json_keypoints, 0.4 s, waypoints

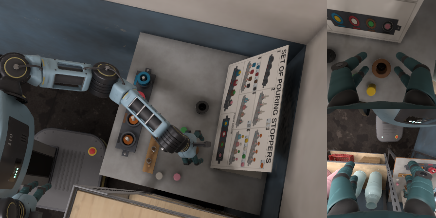R 234 -135 347, 0 0 -100, 0 100 0, 112, tips 19 -66 131, 19 66 131, -19 66 131, -19 -66 131. L 658 136 56, 42 4 -91, 9 -100 0, 61, tips 19 39 131, 19 -39 131, -19 -38 131, -19 38 131. Base. Camera 573 -37 1295, -5 24 -97, 99 16 -1
{"right": {"points": [234.2, -134.6, 467.5, 233.9, -200.5, 347.5, 234.1, -68.8, 347.4], "thumb": [18.6, -65.9, 131.1], "index": [18.6, 65.8, 131.2], "middle": [-18.6, 65.8, 131.2], "ring": [-18.6, -65.7, 131.2]}, "left": {"points": [606.9, 131.6, 164.5, 661.3, 95.8, 55.8, 653.9, 176.8, 55.9], "thumb": [18.6, 38.8, 131.1], "index": [18.6, -38.8, 130.8], "middle": [-18.6, -38.3, 130.7], "ring": [-18.6, 38.3, 130.6]}, "base": [0.0, 0.0, 0.000]}

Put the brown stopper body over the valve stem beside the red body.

{"right": {"points": [234.4, -134.3, 467.5, 234.0, -200.4, 347.6, 234.1, -68.7, 347.3], "thumb": [18.6, -65.8, 131.2], "index": [18.6, 65.7, 131.2], "middle": [-18.6, 65.7, 131.2]}, "left": {"points": [606.8, 132.2, 152.4, 661.2, 96.3, 43.8, 653.8, 177.4, 43.8], "thumb": [18.6, 38.9, 131.2], "index": [18.6, -39.1, 130.7], "middle": [-18.6, -37.8, 130.2], "ring": [-18.6, 38.6, 130.7]}}
